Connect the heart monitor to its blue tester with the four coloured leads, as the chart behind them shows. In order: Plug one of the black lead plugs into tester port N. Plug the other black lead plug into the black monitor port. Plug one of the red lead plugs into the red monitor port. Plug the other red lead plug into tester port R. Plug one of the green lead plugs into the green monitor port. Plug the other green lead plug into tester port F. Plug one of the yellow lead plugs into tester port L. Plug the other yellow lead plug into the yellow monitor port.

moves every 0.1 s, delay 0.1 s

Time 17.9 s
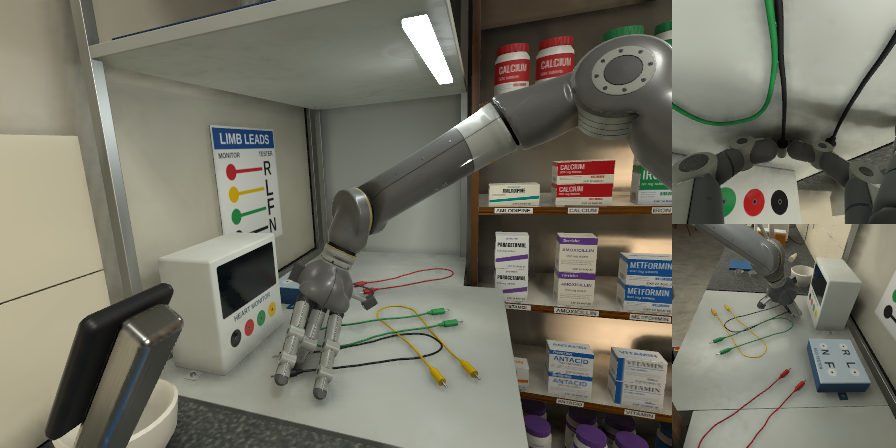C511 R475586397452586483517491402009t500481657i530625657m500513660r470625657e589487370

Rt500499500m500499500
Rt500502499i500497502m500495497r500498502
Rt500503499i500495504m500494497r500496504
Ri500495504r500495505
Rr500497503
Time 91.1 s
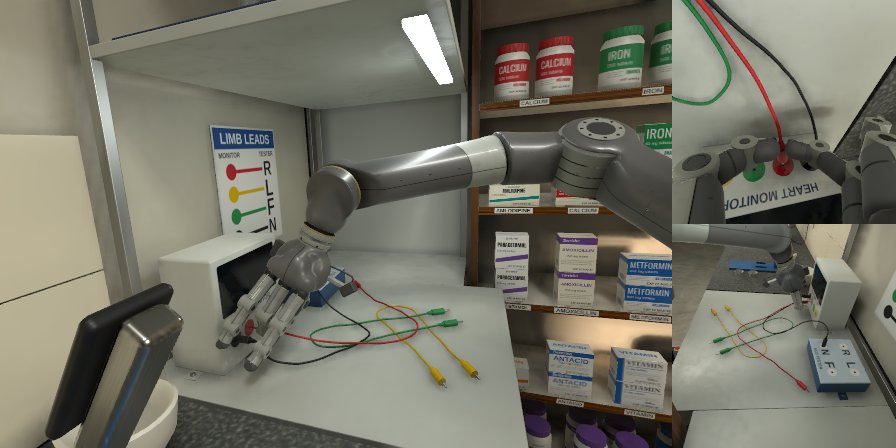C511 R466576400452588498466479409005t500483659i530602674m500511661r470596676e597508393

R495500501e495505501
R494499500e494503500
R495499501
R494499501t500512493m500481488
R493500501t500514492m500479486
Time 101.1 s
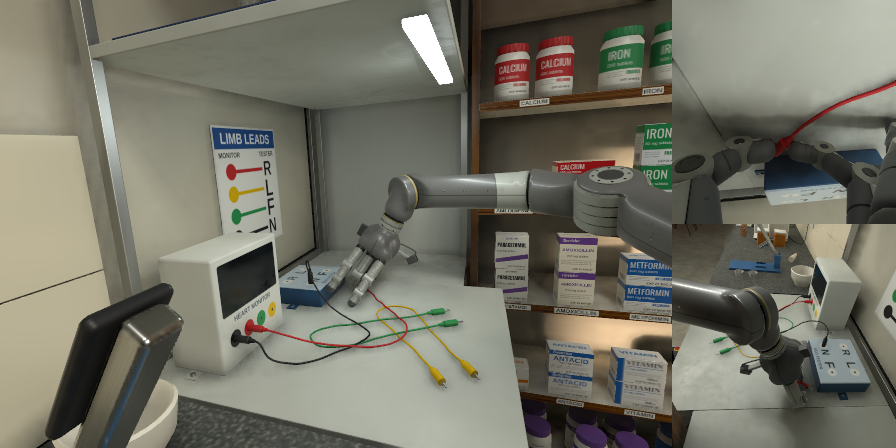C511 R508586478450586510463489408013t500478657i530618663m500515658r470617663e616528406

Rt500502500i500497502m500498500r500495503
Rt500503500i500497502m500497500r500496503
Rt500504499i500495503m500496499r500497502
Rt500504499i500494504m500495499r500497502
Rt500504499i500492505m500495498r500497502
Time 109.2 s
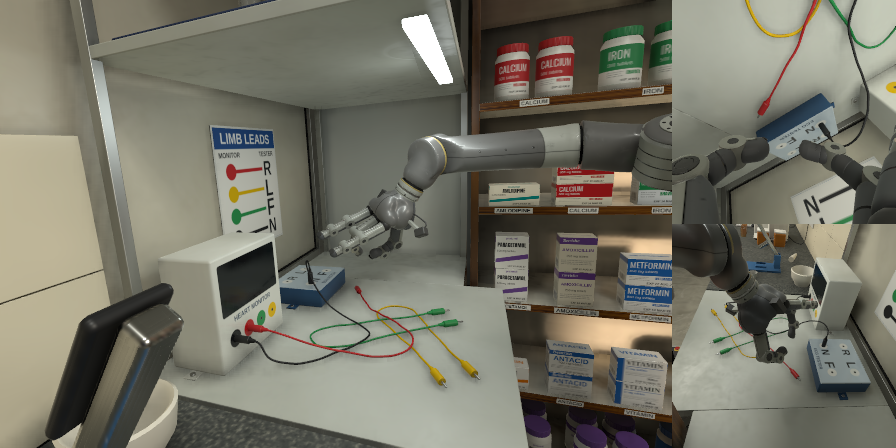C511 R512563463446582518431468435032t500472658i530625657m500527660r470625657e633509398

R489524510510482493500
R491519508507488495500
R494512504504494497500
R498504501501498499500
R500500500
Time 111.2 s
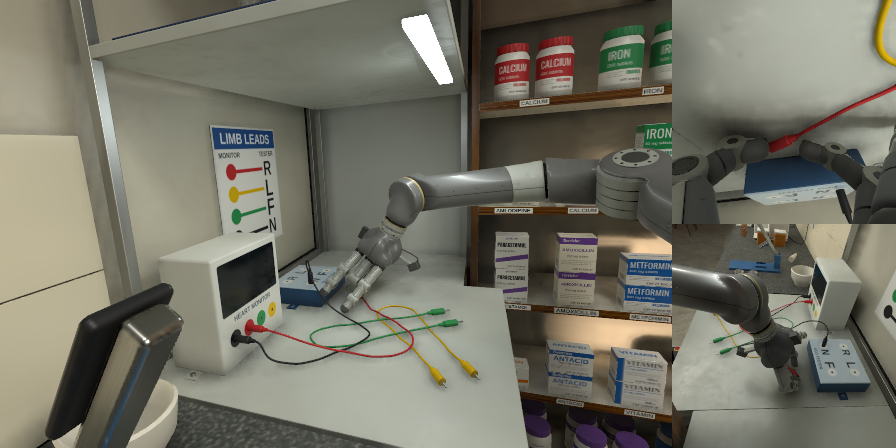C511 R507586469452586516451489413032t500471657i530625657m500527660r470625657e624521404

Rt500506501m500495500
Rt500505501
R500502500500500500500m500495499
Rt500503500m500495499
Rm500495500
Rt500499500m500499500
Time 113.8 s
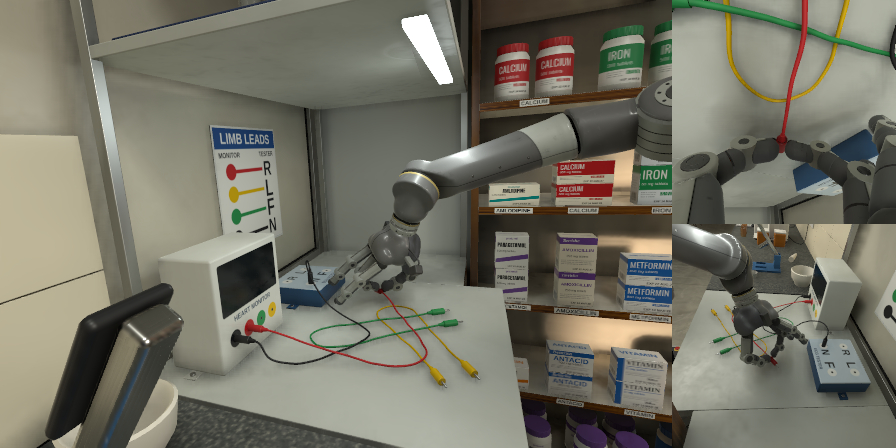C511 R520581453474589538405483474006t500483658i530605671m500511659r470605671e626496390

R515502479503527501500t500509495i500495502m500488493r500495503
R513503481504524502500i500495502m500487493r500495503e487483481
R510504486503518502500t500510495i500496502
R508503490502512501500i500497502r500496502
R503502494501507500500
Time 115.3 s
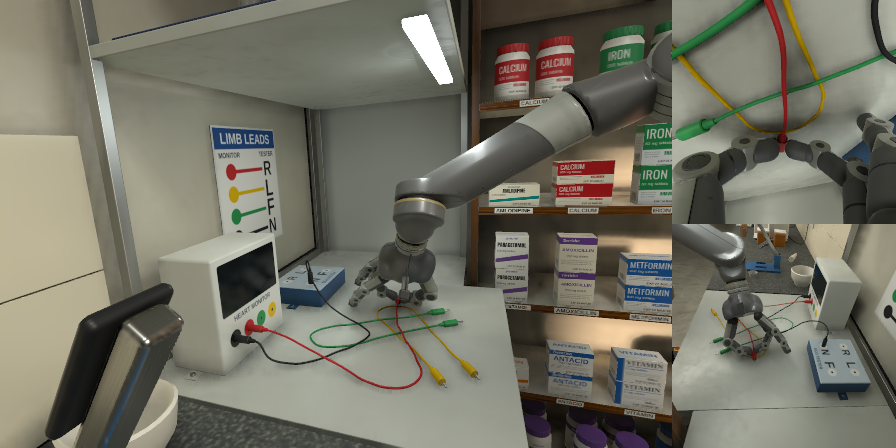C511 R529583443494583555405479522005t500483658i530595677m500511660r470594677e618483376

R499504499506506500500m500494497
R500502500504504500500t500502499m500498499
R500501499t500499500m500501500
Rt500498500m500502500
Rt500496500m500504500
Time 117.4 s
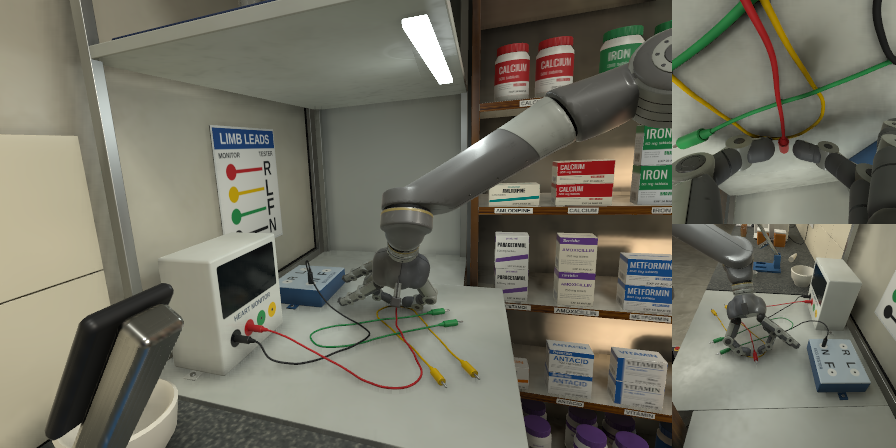C511 R528585442501584554405484526019t500478658i530618663m500520660r470624657e612484376

R498502500491498496500
R499502500493498497500
R500502500
R499502500499500500500
Ri500506494
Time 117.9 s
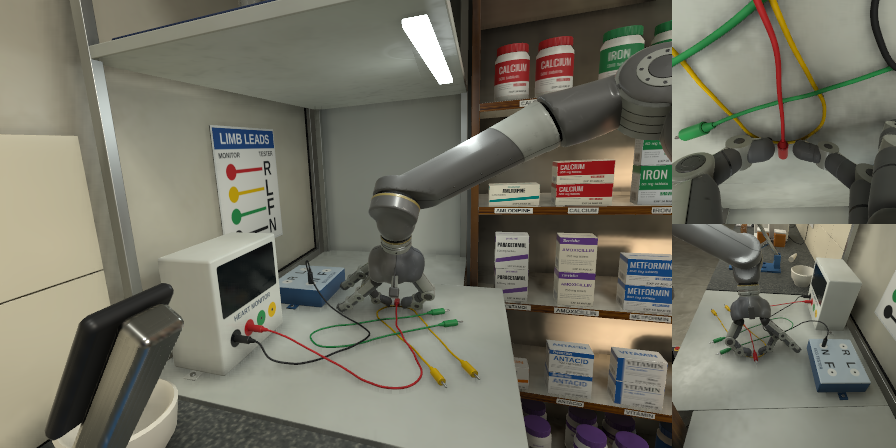C511 R528586442505590544403493525019t500478658i530619662m500520660r470624657e610487380

Ri500507494
Ri500507493
hold
Ri500503497
Rt500504500i500502498m500496500
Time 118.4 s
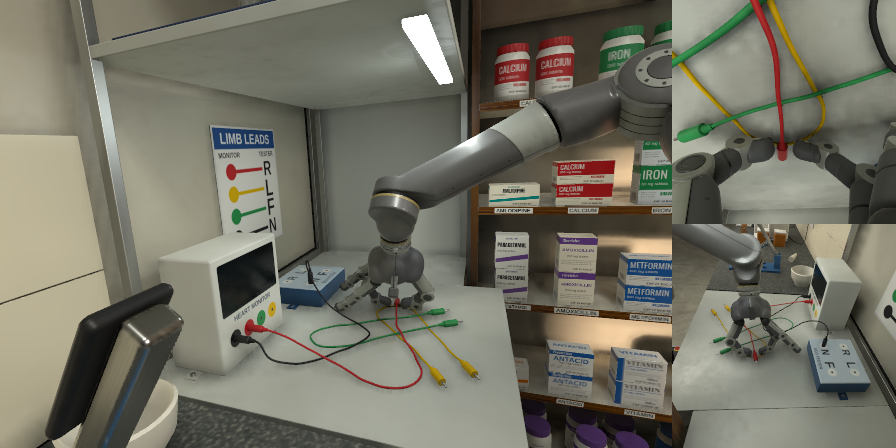C511 R527586442505590543403493525019t500478658i530622659m500520660r470624657e610487380

Rt500505500m500495500
R501500501m500495500
Rt500504500m500495500
Rt500504500m500495500
Rm500499500
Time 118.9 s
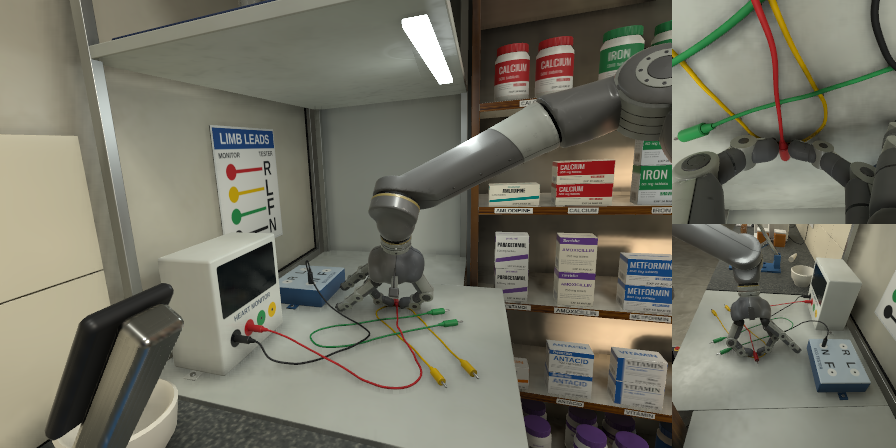C511 R528586442505590543403493525009t500482658i530622660m500514660r470624657e610487380

Rt500502498i500502498m500495497r500499501
R500500500t500503497i500499500m500493496r500494505
Ri500499501r500493506
Ri500498501m500493497r500493506
Rt500504498i500498502m500492496r500493505
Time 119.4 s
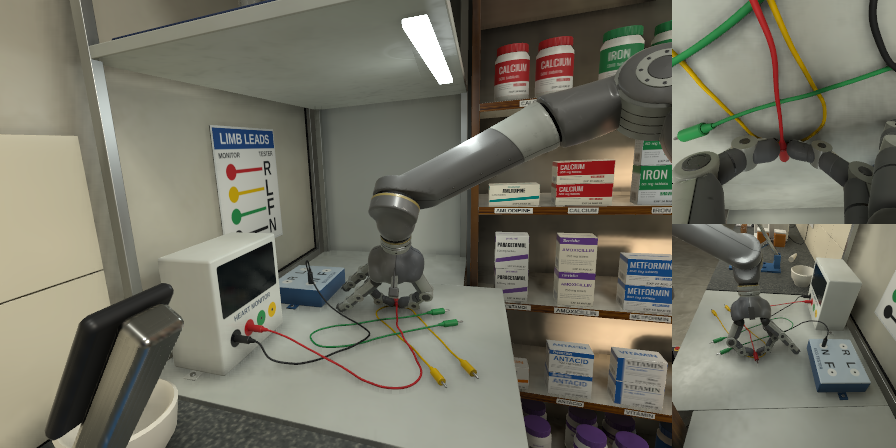C511 R528586442504590543403493525007t500483658i530619662m500513660r470619662e611487380

Ri500496503r500494504
Ri500493505m500492496r500495503
Rt500505498i500494505m500491496r500494504
R500498500i500493505m500491495r500493504
R500496500t500506497i500492505m500490494r500493504
R500490500500501500500i500495503r500495503
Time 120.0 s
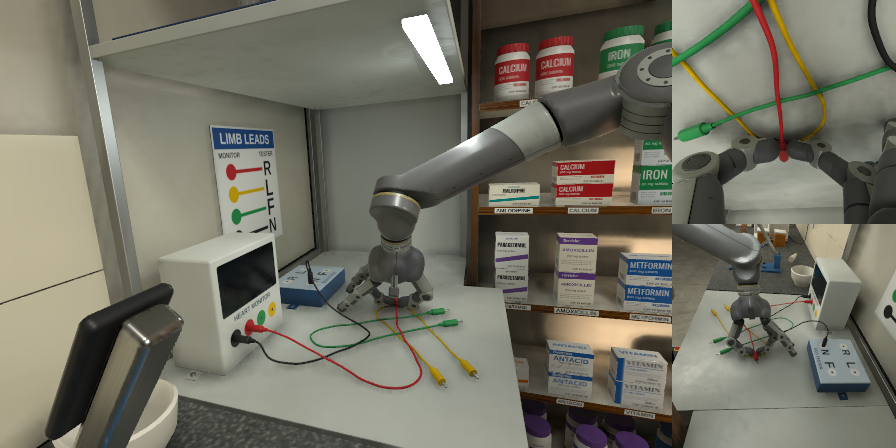C511 R528586442504590543403492525006t500483658i530617664m500513661r470609669e611487380

R499484501500502503500i500493504m500489494r500497502e506496497
R496475502500505508500t500507496i500492505m500488493r500496502e511495496
R493469504499509513500t500505498i500492505m500491495r500494503e514493495
R486465505498513519500t500504498i500492505m500493496r500493504e517494496
R481465507496517524500i500492504r500494503
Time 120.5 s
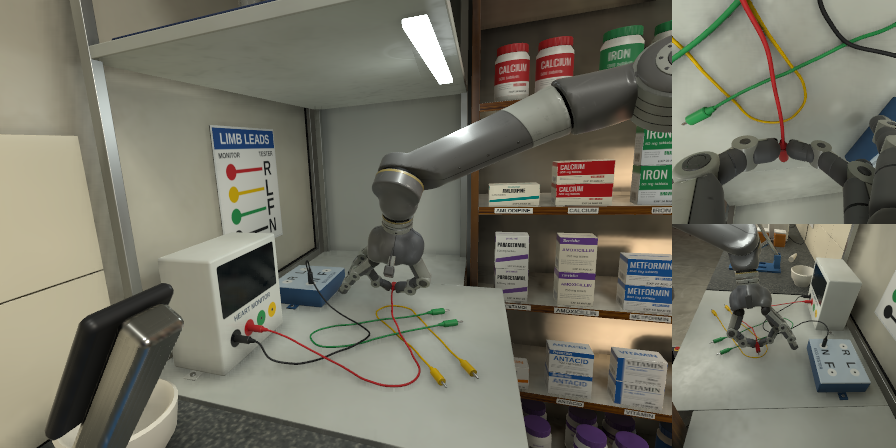C511 R526575443497590543407482533006t500484657i530605671m500513661r470602673e615484378

R476469510494519528500m500491495
R470472512492520531500t500505498i500495502m500490495
R465476514490520532500t500506497i500497501m500489494r500499501e513513515
R462478515488520532500t500507497m500487493e508517518
R458481516486519531500t500508496i500498501m500486492e503520520
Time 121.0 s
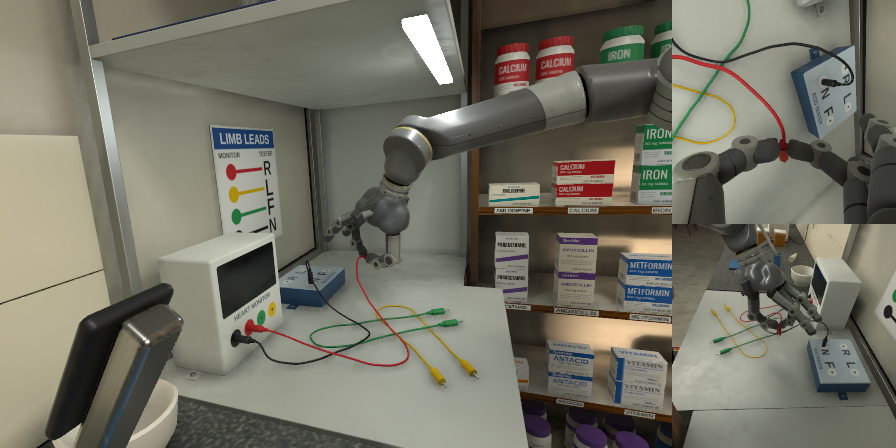C511 R510558448464585538446448566006t500484658i530596675m500513661r470596676e623486381

R455483516485518530500r500499500e497524522
R453486517484517530500m500486491
R452489517483515530500
R452495517482513528500
R454504517482511526500
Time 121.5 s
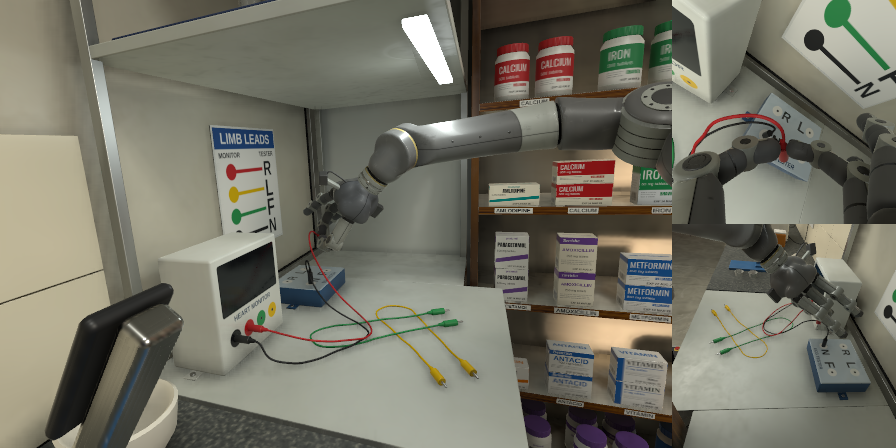C511 R484548457433567532502459591005t500484657i530594676m500513661r470595676e619499392

R460514514485509522500
R468522511488507517500
R478526507492504512500e490531514
R486528504495502508500e495526511
R494523502e498516506
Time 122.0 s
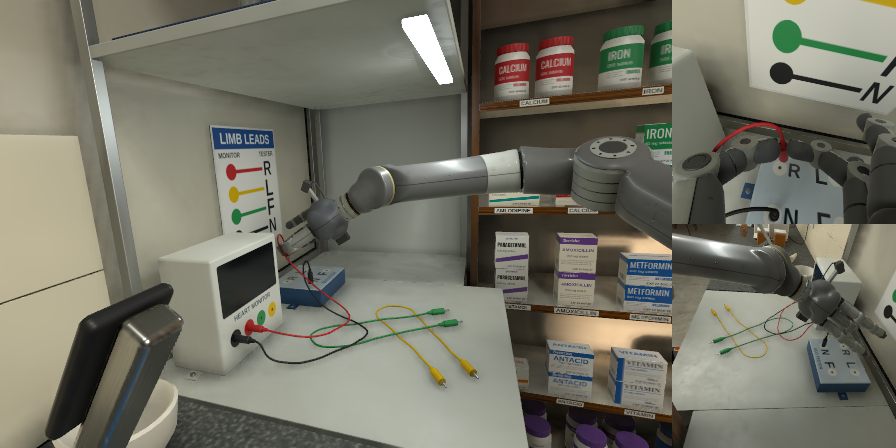C511 R464555464417548528526491596005t500484657i530594676m500513661r470595676e610518401

R498516500t500506497m500489494r500499500
R499508499t500504498i500499500m500493496
hold
R500501499
Ri500501500r500501500
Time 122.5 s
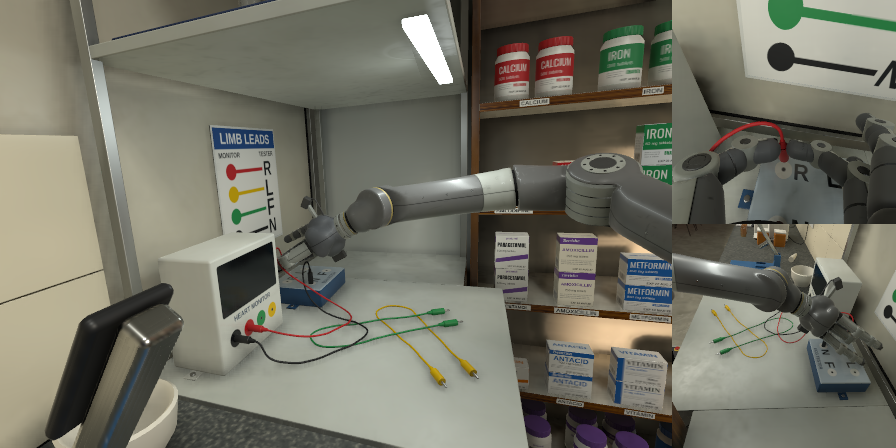C511 R462562465415546527528493596006t500484657i530593676m500513661r470594676e609522403

Rm500492495
R502504500500500502500t500505498m500490495
R504508500500500504500
R503509500500500504500
R501507500m500490494
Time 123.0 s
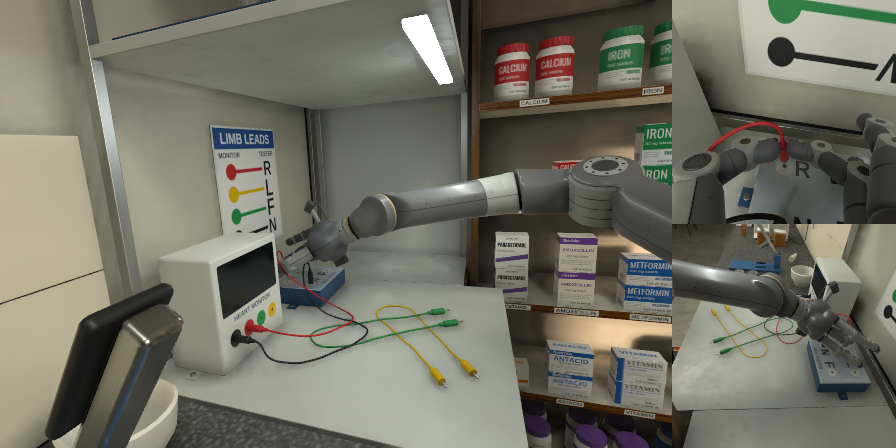C511 R463565465414543528528494596005t500484658i530595676m500513661r470595676e611524404

R500506499
R500506500
R501504502
R501502502501500499500
R501501503502500499500
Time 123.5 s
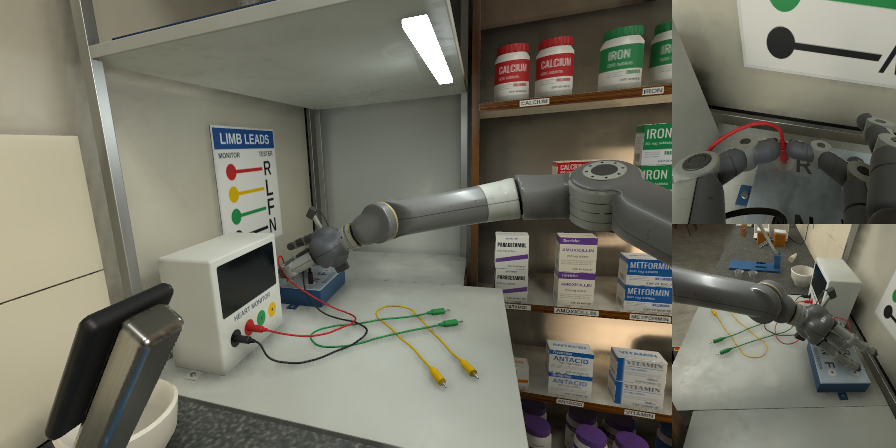C511 R463568465413542528528494596005t500484658i530595676m500513661r470595676e612526405

R501502504503500499500
R501503504t500506497m500489494
R501503504502500499500t500508496m500487493
R501505503t500509495m500486492
R501506502t500510494m500484491
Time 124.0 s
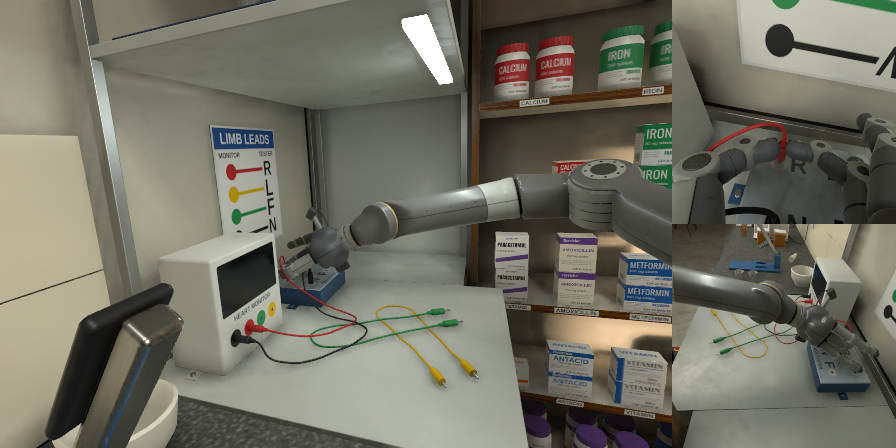C511 R464568466414542529527490596005t500483658i530595676m500512660r470595676e612525404

R501507502t500512493m500482489
R501508502m500481488
hold
Rt500513492
R501505502
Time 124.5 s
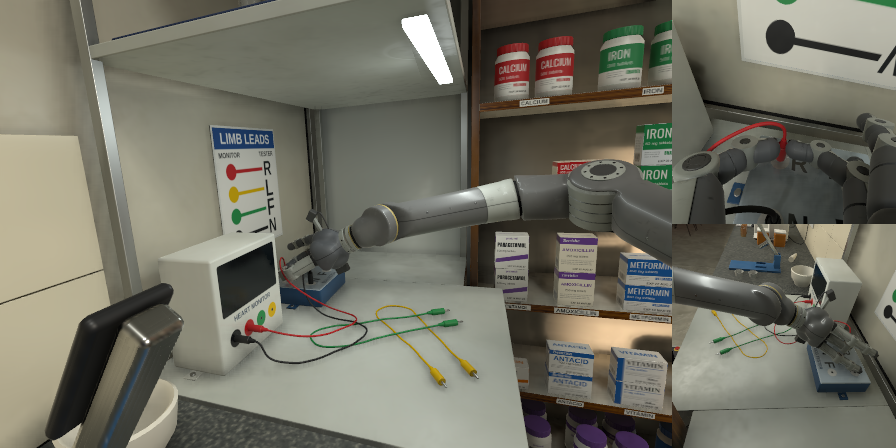C511 R464569466414542529527490596005t500483658i530594676m500512660r470595676e611525404

hold
hold
R501503502t500510494i500507497m500485491r500507497
R501501502t500504497i500519490m500495496r500517491
Rt500499499i500522487m500503499r500522487
R501500502t500498499i500516489m500505500
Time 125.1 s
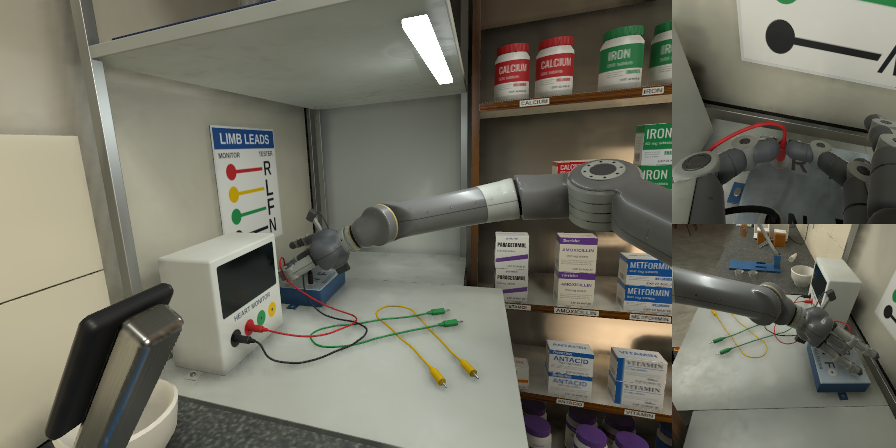C511 R464569466414542529527490596006t500483658i530607671m500512660r470605671e611525404

R500498502499501498500i500511491m500505501r500515488
R499495500497501497500t500498500i500510492r500510492
R498492499496500496500m500501500
R497492500496500495500
R497495499497500497500
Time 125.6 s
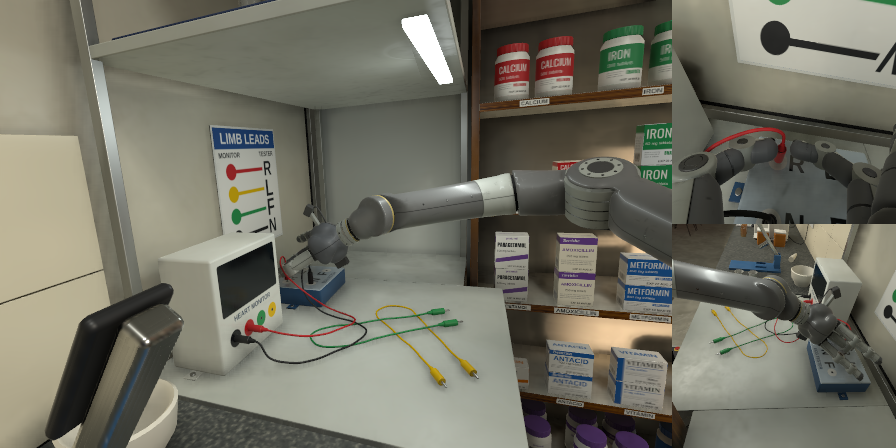C511 R464567467417548528528493596013t500481658i530625657m500517660r470625657e610524404

Rt500501500
hold
hold
hold
R500498500t500503500m500497500
R500498501t500505500m500495500
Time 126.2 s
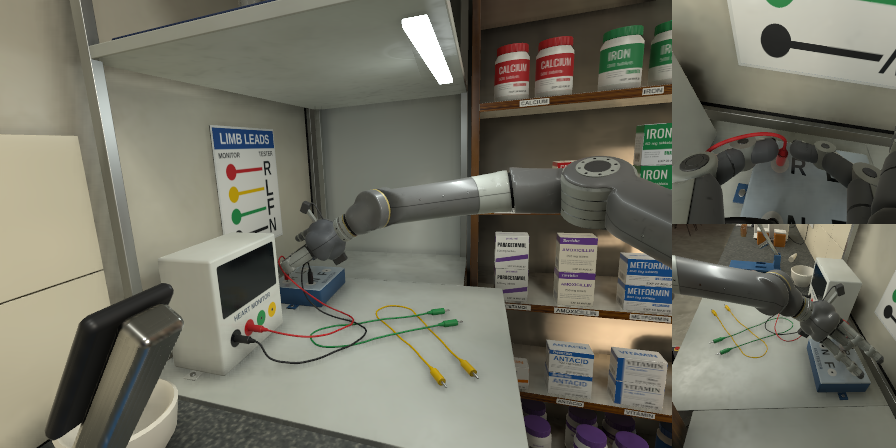C511 R463566467417550527528494596012t500482658i530625657m500517660r470625657e608524403

hold
R500502500t500504500m500495500
R500503500t500504500m500495500
R500504500t500499500m500495500
R500507500t500502498i500499501m500494497r500499501
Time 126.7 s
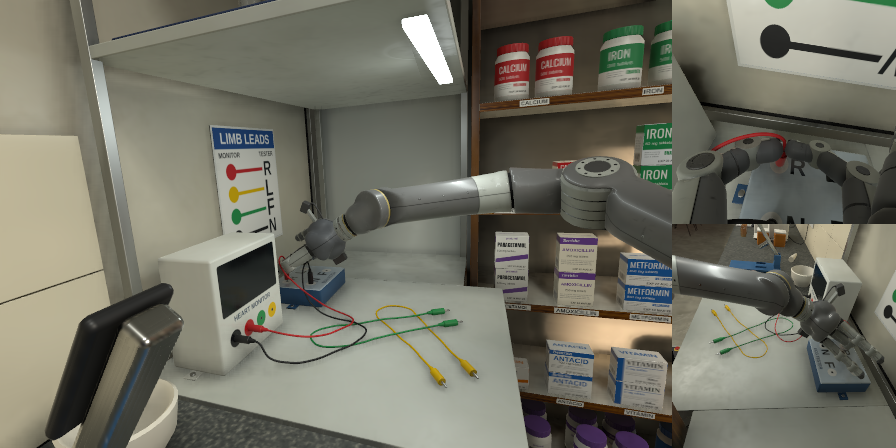C511 R463566467417549527528494596001t500487658i530625657m500511660r470625657e607524403

R500511500t500510494i500496503m500483489r500496503
R499513500t500517489i500493506m500474480r500493506
R500516501t500519488i500493506m500472479r500492506
R500518503i500492506r500492506
R501519504i500492506r500492506e500511504
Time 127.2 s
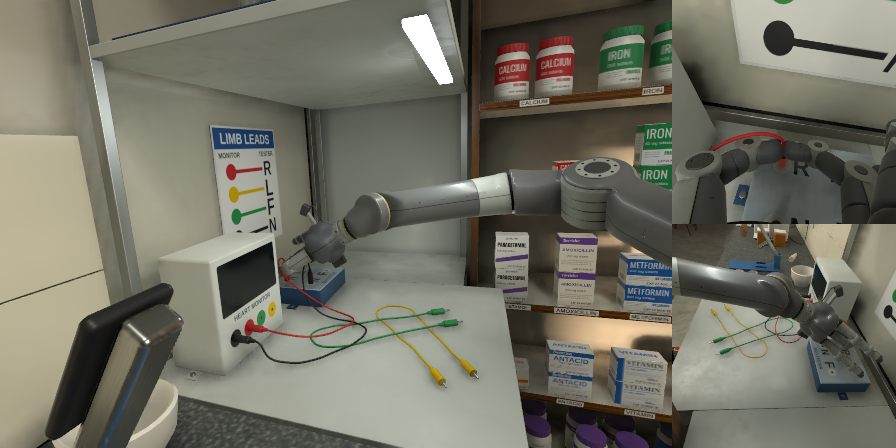C511 R462568466417549527528494596000t500487656i530618663m500509658r470617663e607524403

R500517502i500492506r500492505
R501518502i500492505r500492505
Ri500492505m500472481r500492505
Rt500517490i500495503m500473481r500493504
R501510502t500512493i500503498m500480487r500501500
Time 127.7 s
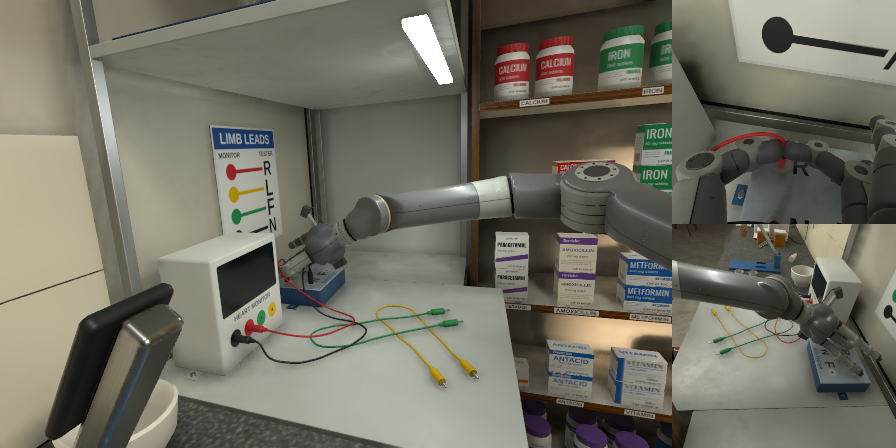C511 R462568466417548527528494596000t500488656i530606671m500509658r470606671e607526404

R502502501t500501499i500513491m500495497r500513491
R502499501t500494501i500515490m500507501r500518488
R502497500t500493501i500514490m500509501r500515489
Rt500493501i500509492m500509501r500510492
Rm500505501
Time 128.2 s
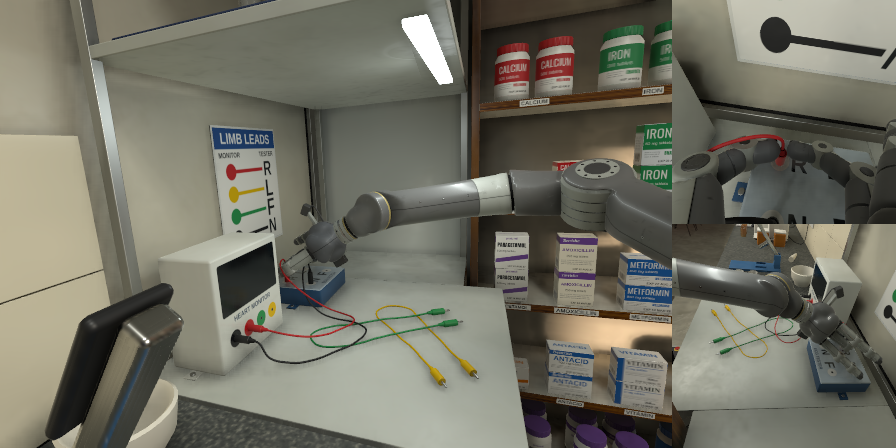C511 R463567467418550527528494596010t500482657i530621661m500515659r470621660e608525403

Rt500498501i500503497m500501501
hold
Rt500496500m500503500
R503498499t500495500m500506500
R508497498m500505500
R512493496
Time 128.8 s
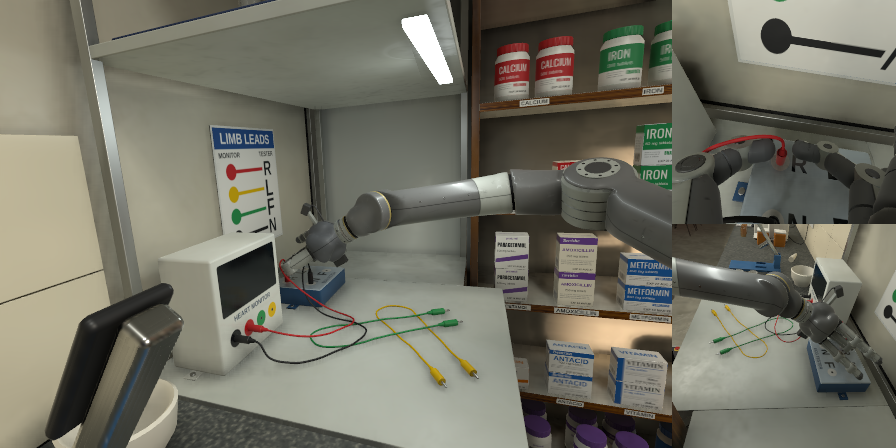C511 R463567466417550527528494596020t500477658i530624657m500520660r470625657e609524403

R515489494
R519483491500500499500
R523478489500500498500
R527476486500499495500
R531478483500499492500e524472486
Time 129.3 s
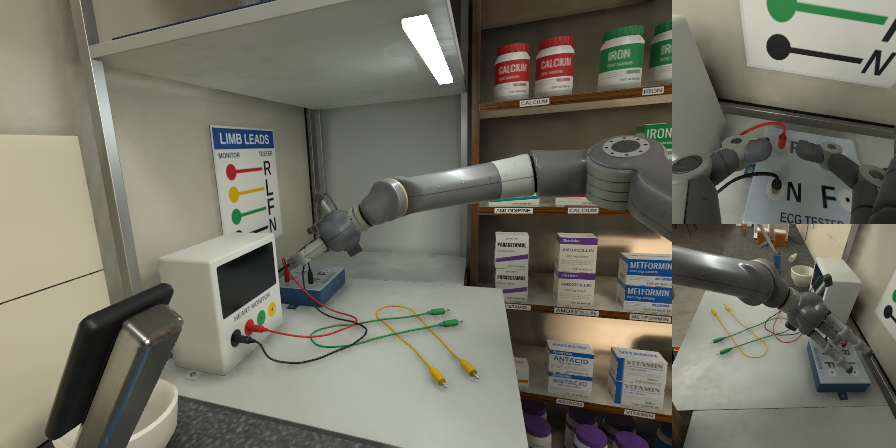C511 R473559463418550528528493596025t500475658i530624657m500523660r470625657e618514401

R536483478500499488500e523468482
R540490475500499484500e519465477
R542497473501498480500e513465474
R543502471501498477500e506467472
R543505471500497474500
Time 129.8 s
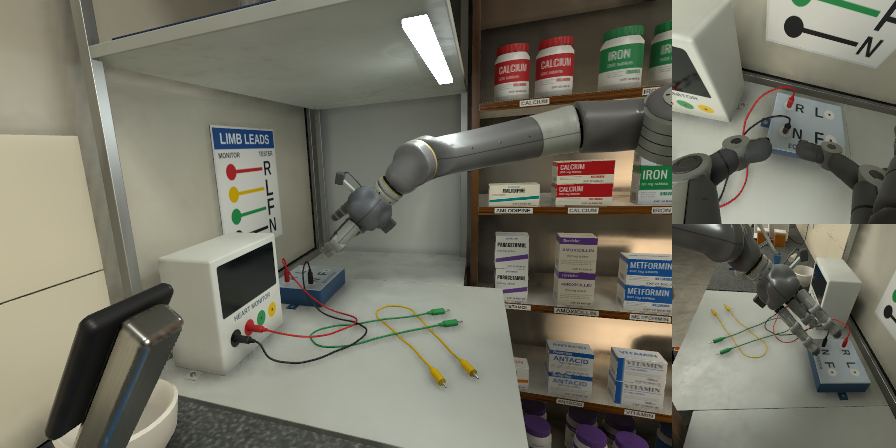C511 R494553451432568528524485596025t500475658i530624657m500523660r470625657e630496389

R543508472499497472500
R542510472499497469500
R542512472498496467500
R541513472497495466500e471487484
R540515473497495465500e468493489
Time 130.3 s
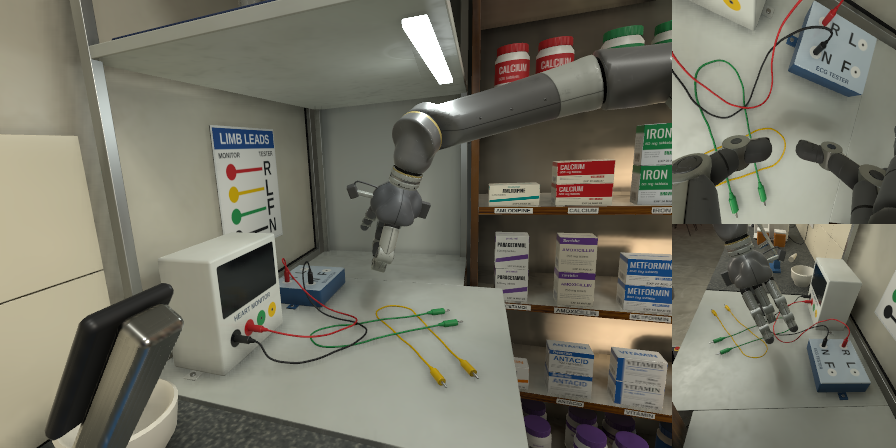C511 R519558435475593525508476597025t500475658i530624657m500523660r470625657e625481374

R538519473496496465500
R535522475495496467500
R530523479495496471500
R525523483496497475500
R517520487497498482500
